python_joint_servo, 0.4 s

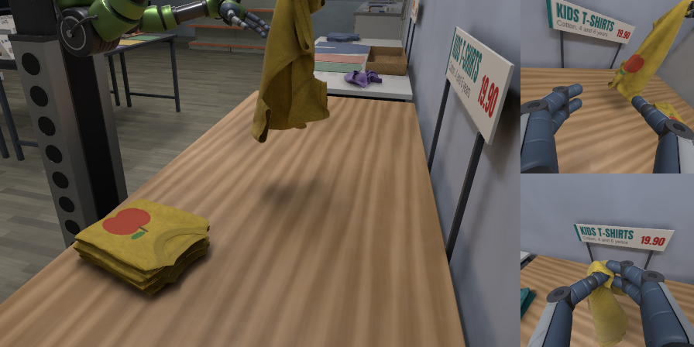R joints 6 11 125 61 -89 66, 620 -123 521, 85 30 -42, 33 -94 1, 0, tips 0 -5 140, 12 7 144, -12 8 144. L joints 28 -19 123 85 -100 38, 452 169 370, 79 -49 -37, -43 -87 24, 70, tips 0 44 146, 12 -42 146, -12 -44 146. Torso joints 816. Base. Camera 822 -1001 504, -26 86 -45, 96 29 0
right.servo_j([0.103, 0.189, 2.180, 1.072, -1.558, 1.152])
right.gripper.move(0.000)
right.move_thumb(0.000, -0.005, 0.140)
right.move_index(0.012, 0.007, 0.144)
right.move_middle(-0.012, 0.008, 0.144)
left.servo_j([0.480, -0.332, 2.148, 1.476, -1.744, 0.667])
left.gripper.move(0.070)
left.move_thumb(0.000, 0.044, 0.146)
left.move_index(0.012, -0.042, 0.146)
left.move_middle(-0.012, -0.044, 0.146)
torso.move(0.816)
base.move(0.000, 0.000, 0.000)

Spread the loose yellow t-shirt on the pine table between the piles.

right.servo_j([0.109, 0.190, 2.175, 1.078, -1.559, 1.150])
right.move_thumb(0.000, 0.015, 0.127)
right.move_index(0.012, -0.013, 0.134)
right.move_middle(-0.012, -0.013, 0.133)
left.servo_j([0.473, -0.333, 2.149, 1.472, -1.737, 0.668])
left.move_index(0.012, -0.043, 0.146)
base.move(-0.016, 0.071, -0.001)
